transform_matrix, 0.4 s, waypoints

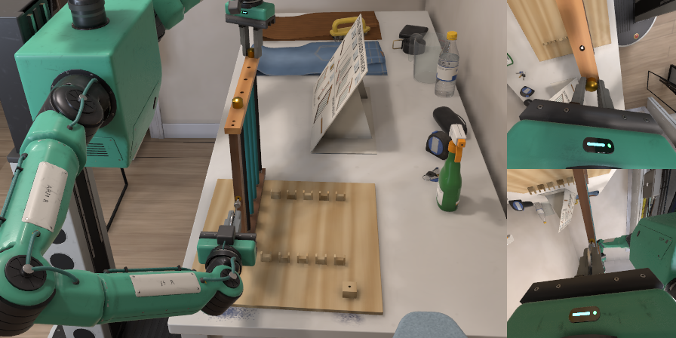R 377 -232 941, 0 100 0, -100 0 0, 3. L 374 171 1132, 0 0 -100, -92 40 0, 22. Base. Camera 580 -1228 1757, -13 81 -57, 99 12 -5
right matrix: 0.000 -1.000 -0.005 0.377 0.003 -0.005 1.000 -0.232 -1.000 0.000 0.003 0.941; gripper: 0.003
left matrix: -0.402 -0.916 -0.001 0.374 -0.916 0.402 -0.005 0.171 0.004 -0.001 -1.000 1.132; gripper: 0.022
base: 0.000 0.000 0.000

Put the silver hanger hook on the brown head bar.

right matrix: 0.000 -1.000 -0.005 0.376 0.003 -0.005 1.000 -0.225 -1.000 0.000 0.003 0.938; gripper: 0.000
left matrix: -0.403 -0.915 -0.002 0.374 -0.915 0.403 -0.005 0.171 0.005 0.000 -1.000 1.130; gripper: 0.000
